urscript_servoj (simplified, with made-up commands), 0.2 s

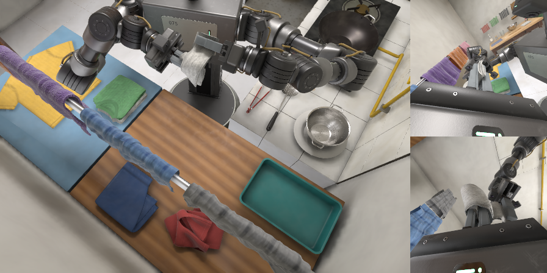R joints 91 10 -36 125 -67 -30 134, 436 94 1211, 39 92 0, -91 38 17, 4. L joints 114 55 -81 113 4 45 -104, 387 109 1257, -25 -97 0, -64 17 -75, 4. Torso joints 547. Base. Camera 841 224 1751, -37 -9 -93, -22 98 -1
right: servoj([1.5959, 0.1809, -0.6219, 2.1741, -1.1733, -0.5182, 2.3336])
right: rq_move(246)
left: servoj([1.9882, 0.9612, -1.4109, 1.9704, 0.0613, 0.7865, -1.8176])
left: rq_move(246)
set_torso([0.547])
set_base([0.000, 0.000, 0.0000])

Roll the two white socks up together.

right: servoj([1.5958, 0.1811, -0.6219, 2.1743, -1.1731, -0.5185, 2.3319])
right: rq_move(255)
left: servoj([1.9864, 0.9755, -1.4307, 1.9941, 0.0696, 0.7790, -2.0062])
left: rq_move(255)
set_base([0.000, 0.000, -0.0001])
